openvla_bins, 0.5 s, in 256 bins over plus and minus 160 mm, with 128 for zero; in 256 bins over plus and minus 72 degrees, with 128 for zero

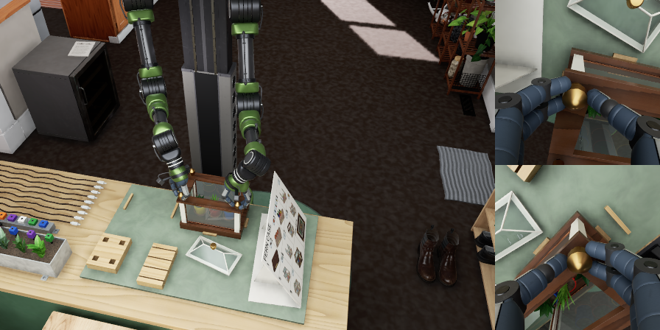R -258 115 1716, -2 71 70, -60 -57 56, 18, tips 0 -18 145, 12 17 146, -12 18 146. L -40 149 1684, -1 72 69, -100 -7 6, 17, tips 0 17 144, 12 -15 145, -12 -18 146. Base. Camera 2301, 1 -72 -69

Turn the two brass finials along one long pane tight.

128 127 129 129 73 76 51 128 123 129 128 133 129 128 133 129 128 128 128 129 74 75 46 128 134 129 128 124 129 128 122 129 128 128 128
